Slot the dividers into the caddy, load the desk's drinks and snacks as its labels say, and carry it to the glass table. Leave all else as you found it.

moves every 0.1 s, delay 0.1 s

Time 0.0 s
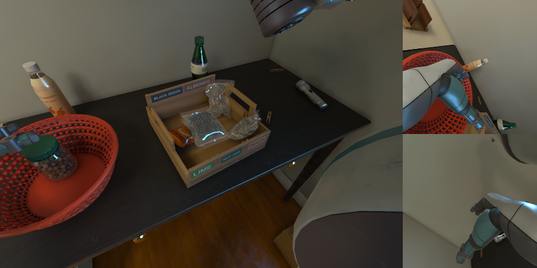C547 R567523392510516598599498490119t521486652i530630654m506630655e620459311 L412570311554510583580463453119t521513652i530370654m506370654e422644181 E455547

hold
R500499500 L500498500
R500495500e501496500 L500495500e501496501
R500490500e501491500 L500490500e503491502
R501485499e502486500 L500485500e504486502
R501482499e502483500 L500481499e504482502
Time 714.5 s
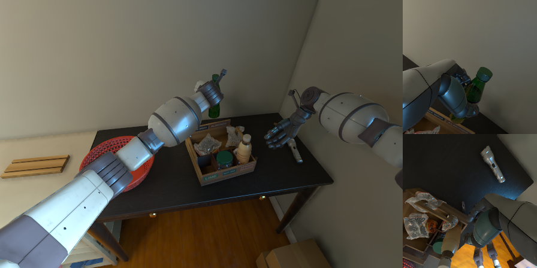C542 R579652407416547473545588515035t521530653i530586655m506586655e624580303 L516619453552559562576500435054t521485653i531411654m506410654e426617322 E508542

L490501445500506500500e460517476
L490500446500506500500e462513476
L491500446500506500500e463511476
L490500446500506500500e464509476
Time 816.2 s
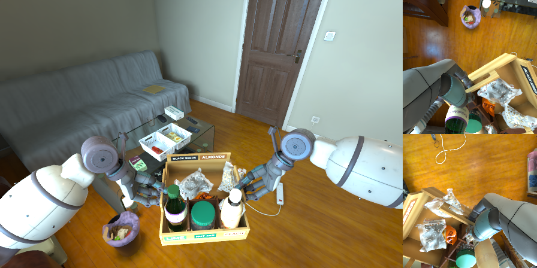C537 R533637355412547492547588505004t520552651i529575654m505578654e649579276 L469637348588548506547412504005t522451652i531426653m505424653e363625264 E508536

B505502524
B505502525
B505502526
B506502526
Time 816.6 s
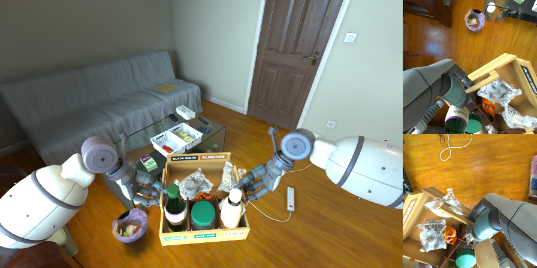C537 R533637355412547492547588505004t521552651i529575654m505578654e649579276 L469637348588548506548412504005t522451652i531426653m505424653e363625264 E508536

B506502527
B506502528
B506502529
B506503529
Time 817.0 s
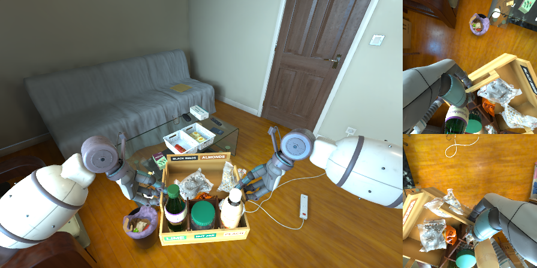C537 R533637355412547492547588505004t520552651i529575654m505578654e649579276 L469637348588548506548412504005t522451652i531426653m505424653e363625264 E508536

B507503530
B507503530
B507502531
B506502530
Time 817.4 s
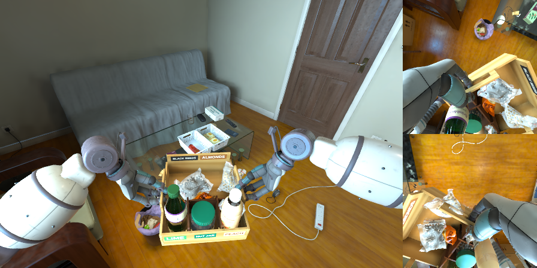C537 R533637355412547492547588505004t520552651i529575654m505578654e649579276 L469637348588548506548412504005t522451652i531426653m505424653e363625264 E508536

B506502530
B506503530
B507503531
B507503531
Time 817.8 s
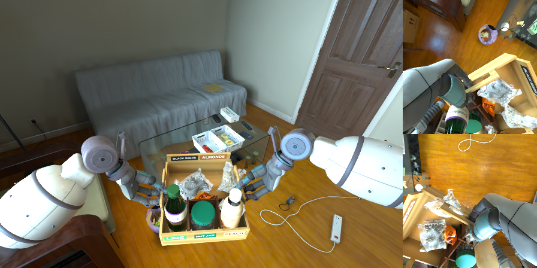C536 R533637355412547492547588505004t521552651i529575654m505578654e649579277 L469637348588548506548412504005t522451652i531426653m505424653e363625264 E508536

B507502530
B506502529
B506502528
B506502528
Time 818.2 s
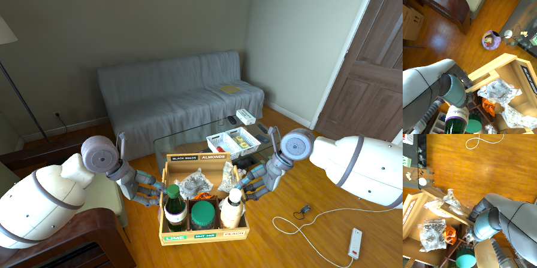C537 R533637355412547492547588505004t520552651i529575654m505578654e649579276 L469637348588548506548412504005t522451652i531426653m505424653e363625263 E508536

B506502527
Lt505476490i498522490 B506503527
B505503526
B505502525
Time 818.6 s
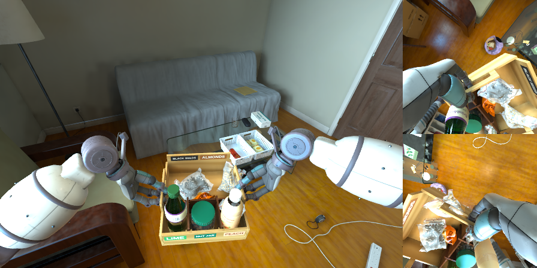C537 R533637355412547492547588505004t520552651i529575654m505578654e649579276 L469637348588548506548412504005t522451652i530426653m505424653e363625264 E508536

B505501523
B505501522
B505502521
B504502520
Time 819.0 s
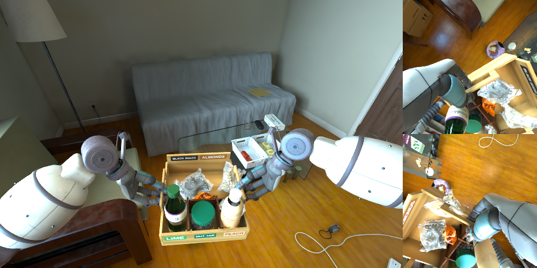C536 R533637355412547492547588505004t520552651i529575654m505578654e649579276 L469637348588548506548412504005t522451652i529426653m505424653e363625264 E508536

B504502519
B504501517
B504501516
B503501514
